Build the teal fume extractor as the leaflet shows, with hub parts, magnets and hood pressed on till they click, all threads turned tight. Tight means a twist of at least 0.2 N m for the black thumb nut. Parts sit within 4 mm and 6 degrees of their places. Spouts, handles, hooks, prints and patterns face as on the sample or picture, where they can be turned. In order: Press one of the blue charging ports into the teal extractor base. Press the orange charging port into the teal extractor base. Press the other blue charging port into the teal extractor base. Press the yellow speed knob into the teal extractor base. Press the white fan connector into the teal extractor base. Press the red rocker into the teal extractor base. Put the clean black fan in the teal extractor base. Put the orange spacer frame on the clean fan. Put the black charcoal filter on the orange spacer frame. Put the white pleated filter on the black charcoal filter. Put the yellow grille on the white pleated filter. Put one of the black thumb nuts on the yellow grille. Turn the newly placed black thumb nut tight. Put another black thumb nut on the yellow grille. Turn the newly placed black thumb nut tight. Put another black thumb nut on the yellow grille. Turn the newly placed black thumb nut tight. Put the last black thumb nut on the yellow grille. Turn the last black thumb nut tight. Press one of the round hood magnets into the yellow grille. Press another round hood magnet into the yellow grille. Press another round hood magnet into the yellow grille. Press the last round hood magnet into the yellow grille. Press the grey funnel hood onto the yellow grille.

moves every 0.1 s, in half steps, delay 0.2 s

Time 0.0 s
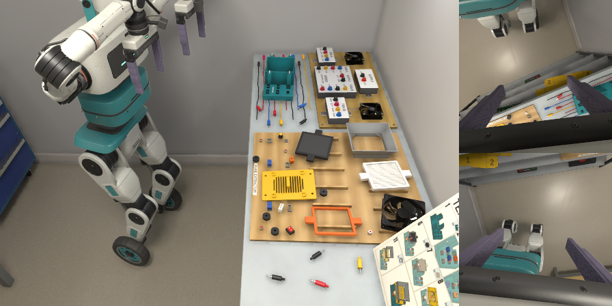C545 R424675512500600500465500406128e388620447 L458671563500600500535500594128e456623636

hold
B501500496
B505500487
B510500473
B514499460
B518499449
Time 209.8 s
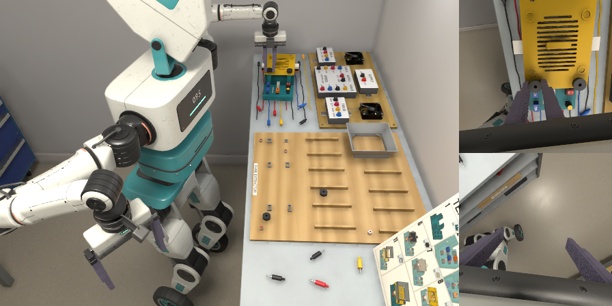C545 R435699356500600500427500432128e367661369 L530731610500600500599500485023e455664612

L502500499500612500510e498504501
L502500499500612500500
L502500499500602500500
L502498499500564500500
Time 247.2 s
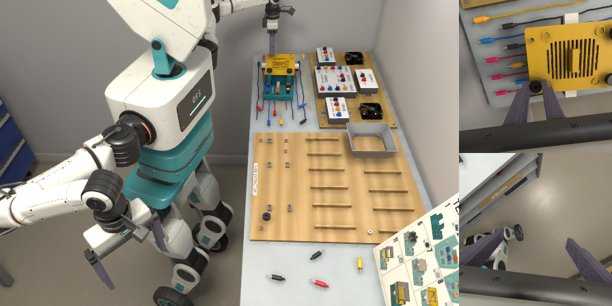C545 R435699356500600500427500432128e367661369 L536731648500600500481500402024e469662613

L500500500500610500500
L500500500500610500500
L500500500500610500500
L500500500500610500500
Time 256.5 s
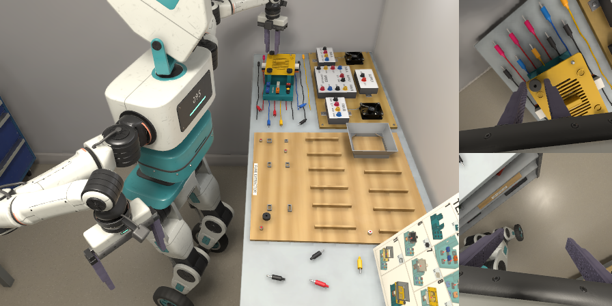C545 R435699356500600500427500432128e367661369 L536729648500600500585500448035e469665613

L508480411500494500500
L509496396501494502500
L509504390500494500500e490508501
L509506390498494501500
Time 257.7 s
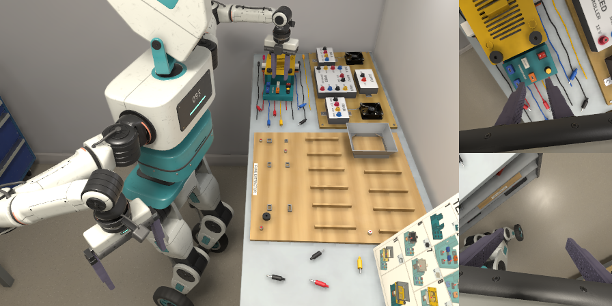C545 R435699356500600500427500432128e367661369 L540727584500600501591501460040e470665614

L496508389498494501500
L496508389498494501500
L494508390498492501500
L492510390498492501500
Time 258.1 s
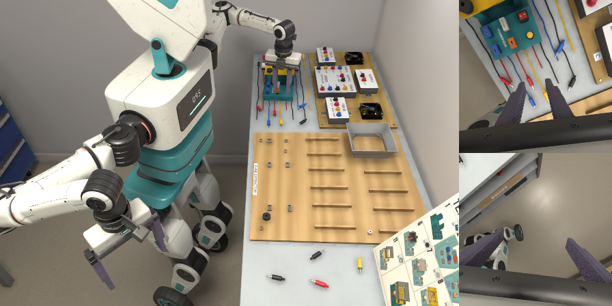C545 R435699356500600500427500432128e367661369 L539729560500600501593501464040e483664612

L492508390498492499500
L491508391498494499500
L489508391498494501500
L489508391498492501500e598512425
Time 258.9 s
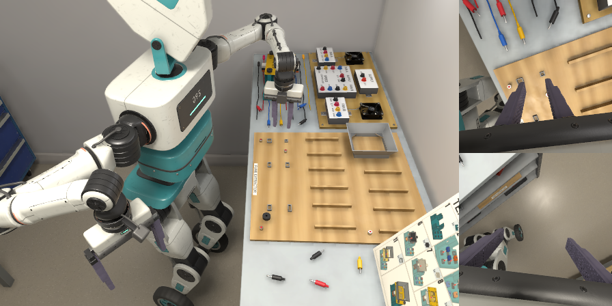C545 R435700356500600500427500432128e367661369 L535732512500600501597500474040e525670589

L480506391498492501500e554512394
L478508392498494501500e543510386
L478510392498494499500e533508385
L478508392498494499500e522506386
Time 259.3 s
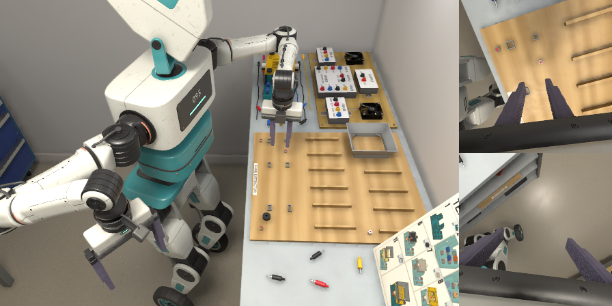C545 R435699356500600500427500432128e367661369 L531734488499600501598501480040e540672565

L477506392498494501500e513508389
L475506393498494501500e504502387
Re498502501 L475508393498494499500
L475508393498494499500
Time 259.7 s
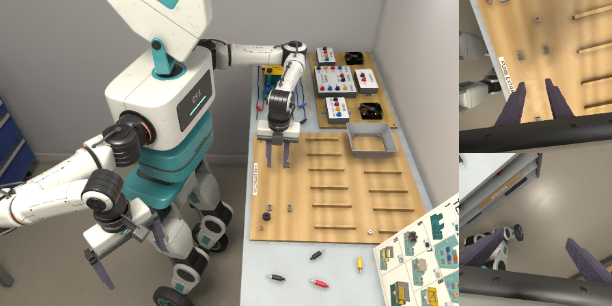C545 R435699356500600500427500432128e367661369 L526736464499600501599501484040e545674539

L472508392498494501500
L469510396498494501500
L471510402498494499500
L476514413498494499500
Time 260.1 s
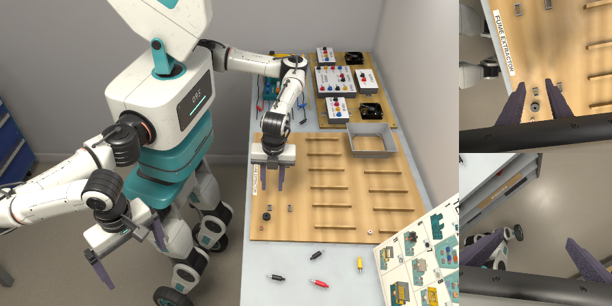C545 R435699356500600500427500432128e367661369 L520738441499600501599501489040e543673515

L484518442
L492520471498498501500
L499512488
hold
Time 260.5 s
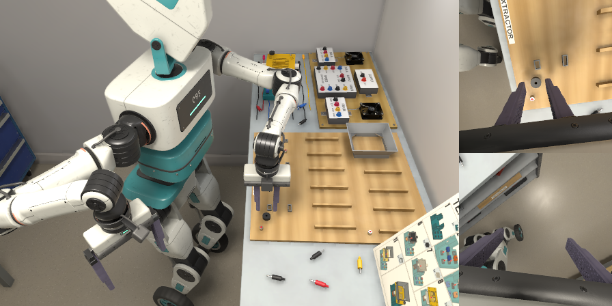C545 R435700356500600500427500432128e367661369 L515741425500600501600500493040e535675498

hold
hold
L501510502
L501518502
L501528502
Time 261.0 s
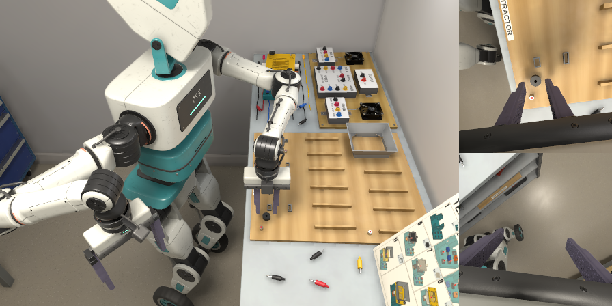C545 R435699356500600500427500432128e367661369 L515742424500600500600500493040e535676497

L501532502
L500528500
L500518500
L500508500
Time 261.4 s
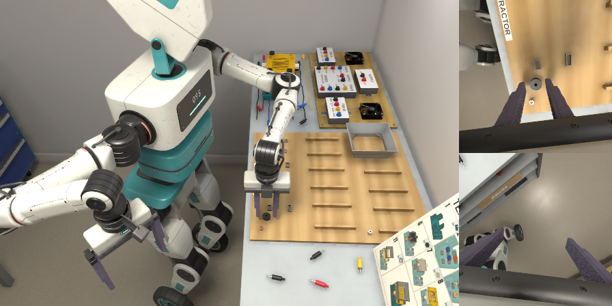C545 R435699356500600500427500432128e367661369 L515747425500600500600500493040e534679497

hold
L500500500500500500478
hold
L500500500
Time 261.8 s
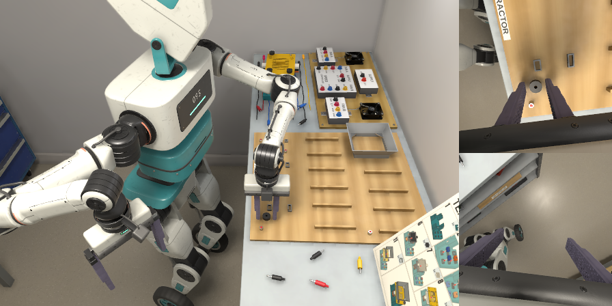C545 R435699356500600500427500432128e367661369 L515750425500600500600500493040e534680497

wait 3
L500500500500500500492
hold
hold
L501488502
L502474508500496500500
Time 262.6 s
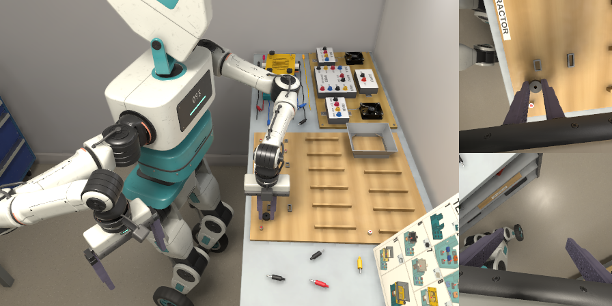C545 R435699356500600500427500432128e367661369 L515750425500600500600500493024e534680497

L507464533500480500500
L511464563500462500500
L518474588500446500500e536488579
L520482602502438501500
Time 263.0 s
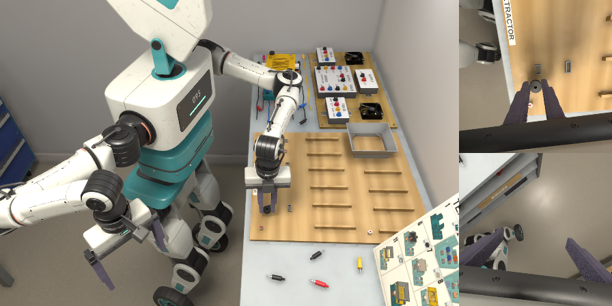C545 R435700356500600500427500432128e367661369 L516744430500600499600500503024e536678500

L522488608502436501500
L520490609502434501500
L520490609502434501500
L522490608502434501500
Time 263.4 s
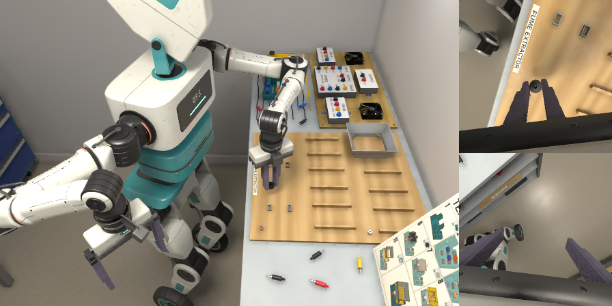C545 R435699356500600500427500432128e367661369 L520740452501600499588500547024e544677520

L522490610502434501500e496494615
L520488609501434502500e486488616
L520488609501436502500
L522490608502436501500
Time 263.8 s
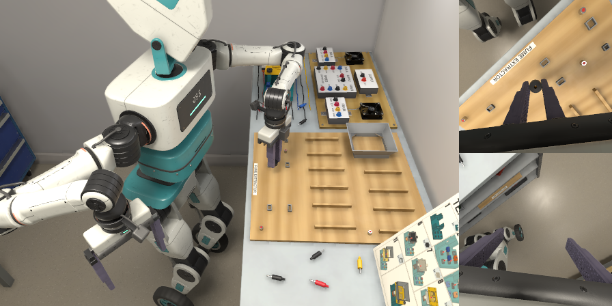C545 R435699356500600500427500432128e367661369 L525737475500600499554500584024e545677545

L522490608502434501500
L520490609502434499500
L521488606502436499500
L521488606502436501500
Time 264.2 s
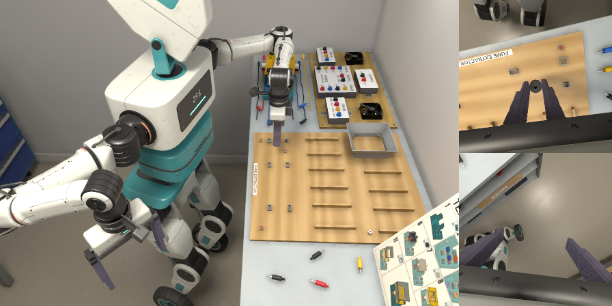C545 R435699356500600500427500432128e367661369 L529735499500600499508501600024e537675571

L521490606502436501500
L522490608502436499500
L522488608502436499500
L521488606500436500500
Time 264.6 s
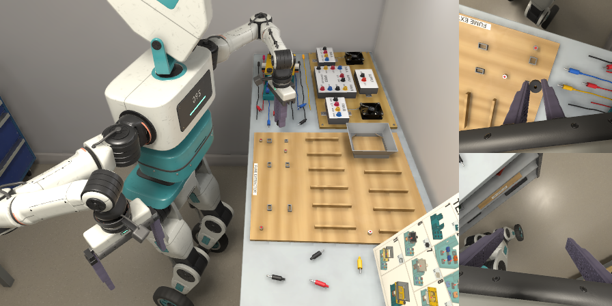C545 R435699356500600500427500432128e367661369 L534733522500600500460500592024e520671593

L521488606500436500500
L522488608502436499500
L522490608502436499500e423492528
L521490606502436499500
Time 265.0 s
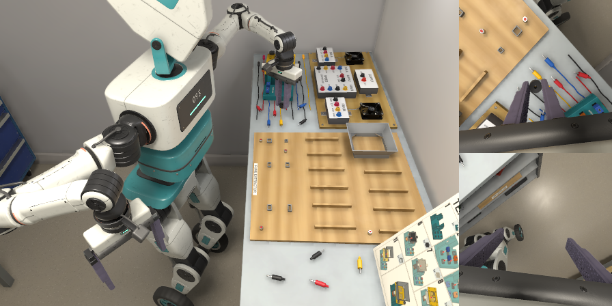C545 R435699356500600500427500432128e367661369 L539730546500600499421500562024e499666607

L521488606502436499500
L522488608502436499500
L522488608502436499500
L521488606500436500500e472500504
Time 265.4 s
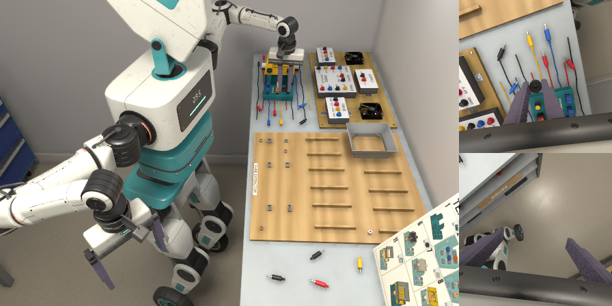C545 R435699356500600500427500432128e367661369 L543727569500600500401500517024e483664612

L521490606500436500500
L521490606502434499500
L521490606502436501500
L522490608502436499500
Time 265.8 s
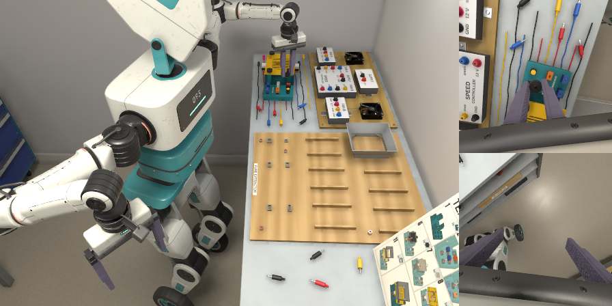C545 R435699356500600500427500432128e367661369 L548725593500600499405499468024e476663613

L522492608504436499500
L523494606504436499500e524504497
L523498606502436499500e536508496
L523500606502436499500e546508494
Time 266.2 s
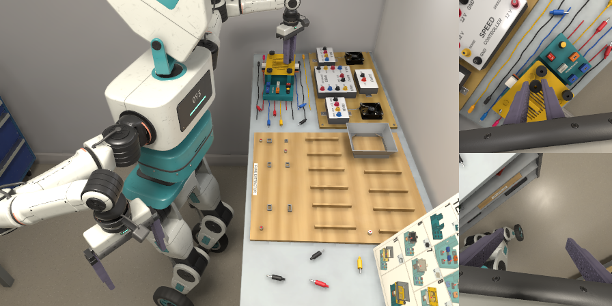C545 R435699356500600500427500432128e367661369 L552723617500600499432499427024e477662613

L521504600502440499500
L520510588504448499500
L515514560504466499500
L509518531504482499500
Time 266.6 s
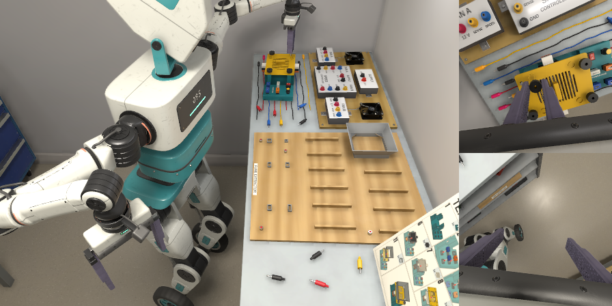C545 R435699356500600500427500432128e367661369 L556723639500600498473498404024e486663611

L505512511
hold
L500500500500500500500
L500500500
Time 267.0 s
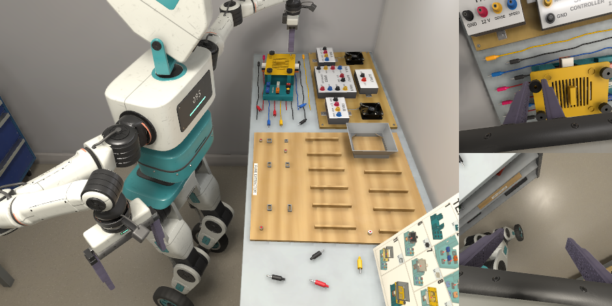C545 R435699356500600500427500432128e367661369 L558726645500600500485500401024e492664610

hold
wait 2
L502500499
L501500498
L501500498
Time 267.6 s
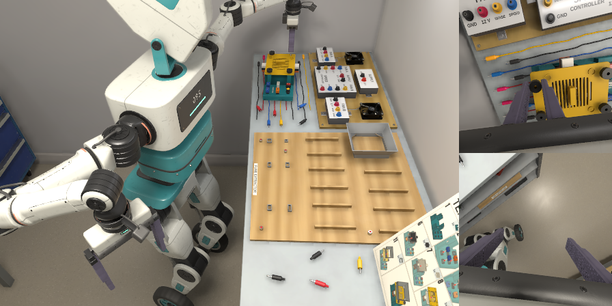C545 R435699356500600500427500432128e367661369 L558726645500600500486500401024e492664610

hold
hold
L499510502
L497520503
L496520501
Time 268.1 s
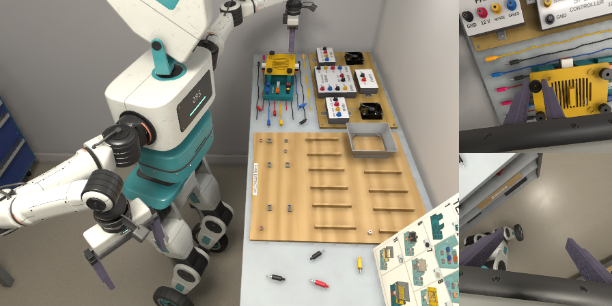C545 R435699356500600500427500432128e367661369 L558726645500600500485500401024e492664610

L498514501
L500508500
hold
hold
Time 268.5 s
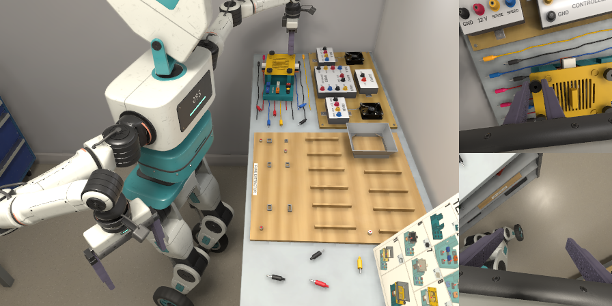C545 R435699356500600500427500432128e367661369 L558730645500600500485500401024e491664610

L500502500500544500500
L500502500500586500500
L500502500501602502500
L500502500501604502500
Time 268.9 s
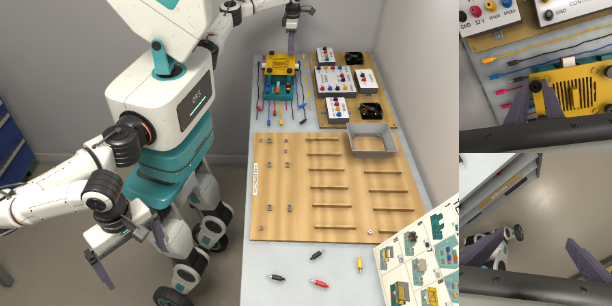C545 R435700356500600500427500432128e367661369 L558730645500600500473500404024e491664610

L500502500500604500500
L500502500500604500500
L500502500500604500500
L500502500500604500500
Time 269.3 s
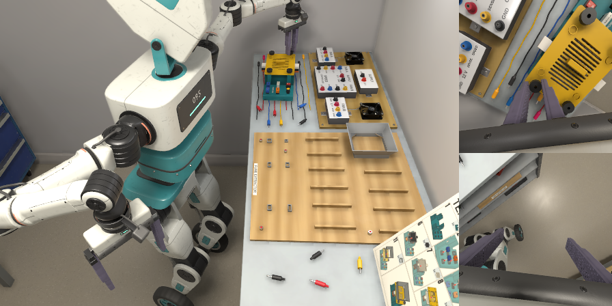C545 R435700356500600500427500432128e367661369 L558730645500600500413500450024e491664610

L501502502501604502500
L502502501500604500500
L502502499500604500500
L500502500500604500500
